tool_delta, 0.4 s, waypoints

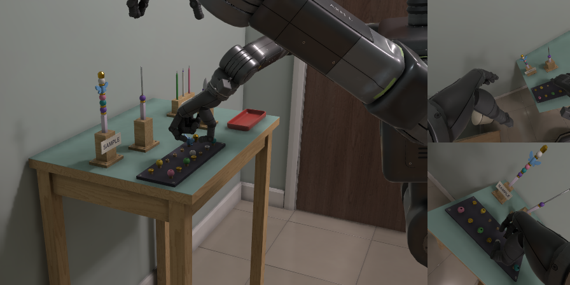R -44 465 1199, 0 100 0, -99 0 17, 14, tips 17 26 106, 17 68 108, 7 44 74, -10 40 66, -21 39 59. L -83 130 1015, 0 100 0, 97 0 -26, 96, tips 15 12 123, 21 -106 124, 4 -106 125, -13 -107 122, -28 -104 102. Camera 507, 0 36 93, 100 -1 0

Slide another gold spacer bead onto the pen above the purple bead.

R503498547500501499499t500501500i500499500m500500500r500500500l500500500 L500500500500500500500
